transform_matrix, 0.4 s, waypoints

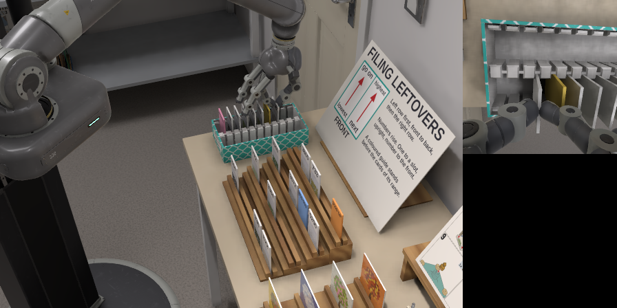R 331 597 888, -8 -9 -99, -66 -74 12, 0, tips 0 -13 175, 30 95 176, 0 9 178, -30 95 176. Base. Camera 1039 -619 1946, -43 61 -67, 84 54 -5
matrix: 0.750 -0.658 -0.076 0.331 -0.662 -0.744 -0.093 0.597 0.005 0.120 -0.993 0.888; gripper: 0.000; thumb: 0.000 -0.013 0.175; index: 0.030 0.095 0.176; middle: 0.000 0.009 0.178; ring: -0.030 0.095 0.176
base: 0.000 0.000 0.000

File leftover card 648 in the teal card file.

matrix: 0.750 -0.658 -0.073 0.332 -0.662 -0.743 -0.101 0.598 0.012 0.124 -0.992 0.893; gripper: 0.003; thumb: 0.000 -0.016 0.175; middle: 0.000 0.011 0.178
